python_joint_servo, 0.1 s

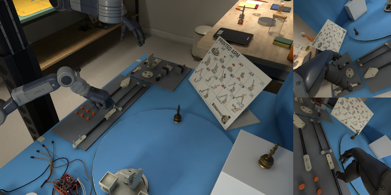R joints 46 16 -94 105 7 -65 16, 382 34 89, 1 3 -100, 79 61 3, 34, tips 15 22 124, 24 71 125, 6 71 125, -10 40 66, -21 39 59. L joints -4 91 100 127 -53 -102 -122, 316 393 252, 0 0 -100, -100 0 0, 96, tips 15 12 123, 21 -106 124, 4 -106 125, -13 -107 122, -28 -104 102. Torso joints 624. Base. Camera 951 -543 816, -38 66 -65, 87 50 -1
right.servo_j([0.805, 0.277, -1.642, 1.828, 0.128, -1.139, 0.275])
right.gripper.move(0.034)
right.move_thumb(0.015, 0.022, 0.124)
right.move_index(0.024, 0.071, 0.125)
right.move_middle(0.006, 0.071, 0.125)
right.move_ring(-0.010, 0.040, 0.066)
right.move_little(-0.021, 0.039, 0.059)
left.servo_j([-0.074, 1.584, 1.746, 2.212, -0.928, -1.777, -2.128])
left.gripper.move(0.096)
left.move_thumb(0.015, 0.012, 0.123)
left.move_index(0.021, -0.106, 0.124)
left.move_middle(0.004, -0.106, 0.125)
left.move_ring(-0.013, -0.107, 0.122)
left.move_little(-0.028, -0.104, 0.102)
torso.move(0.624)
base.move(0.000, 0.000, 0.000)

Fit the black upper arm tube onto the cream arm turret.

right.servo_j([0.609, 0.210, -1.496, 1.804, -0.066, -1.197, 0.470])
right.move_ring(-0.010, 0.041, 0.065)
